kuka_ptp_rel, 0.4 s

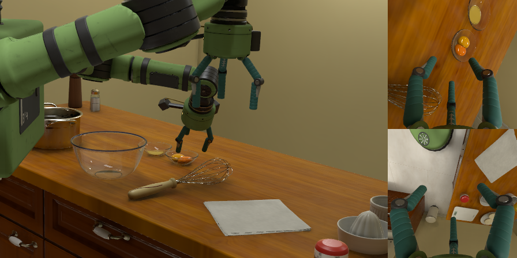R joints 112 6 -88 75 -70 100 -109, 464 33 1208, 0 0 -100, 0 100 0, 102. L joints 58 71 -64 83 50 -97 23, 430 591 984, -12 53 -84, -20 81 54, 72. Torso joints 806. Camera 362 -1074 1433, 4 97 -24, 100 -3 5

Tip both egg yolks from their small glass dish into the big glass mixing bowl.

R: PTP_REL {A1 0.01, A2 0.09, A3 0.02, A4 0.14, A5 0.01, A6 -0.02, A7 0.06}
R: GRIP(102.0)
L: PTP_REL {A1 -2.32, A2 -0.68, A3 -0.58, A4 -4.44, A5 -0.59, A6 4.86, A7 -1.29}
L: GRIP(30.9)
